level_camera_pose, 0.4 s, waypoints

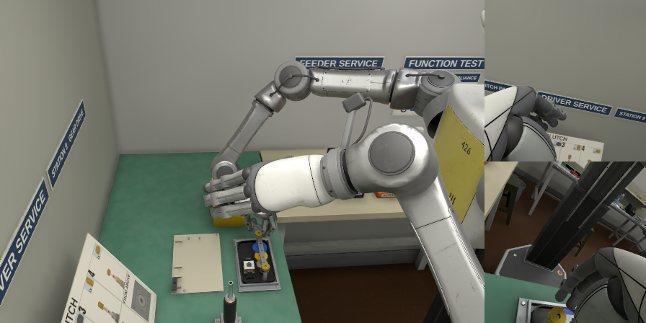R 86 894 935, 2 100 -2, 93 -3 -35, 31, tips 15 27 134, 26 74 136, 7 74 135, -11 44 71. L 25 382 496, -33 67 67, 91 3 41, 104, tips 9 10 133, 25 -112 135, 7 -113 135, -11 -113 131. Camera 1776, 2 56 83, 100 -4 0
R522723484502600498593497465031t500500500i500500500m500500500r500500500 L506596374467567567591503541104t500500500i500500500m500500500r500500500

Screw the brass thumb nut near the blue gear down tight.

R522726483503600500600497497021t501506501i499494500m500495500r500500499 L506595374467567567591503541104
